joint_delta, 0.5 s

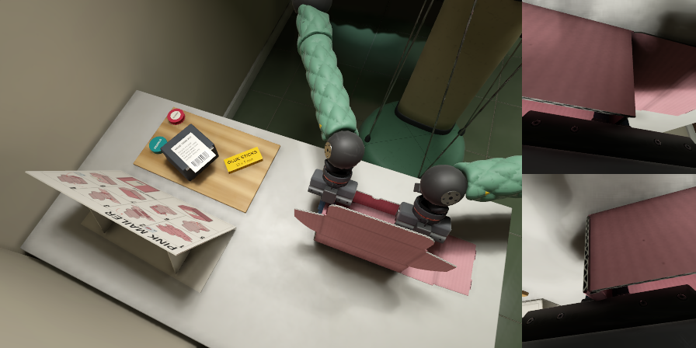R joints 25 25 -46 89 20 -66 33, 807 -132 822, 46 7 -88, -16 99 0, 10. L joints 37 27 -67 89 18 -72 70, 782 87 818, 46 7 -89, -15 99 0, 2. Torso joints 930. Base. Camera 1110 -48 1671, -34 -31 -89, -53 84 -9

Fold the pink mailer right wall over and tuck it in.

R492498501496481524511490 L497499497493495514499538 T499 B500500500
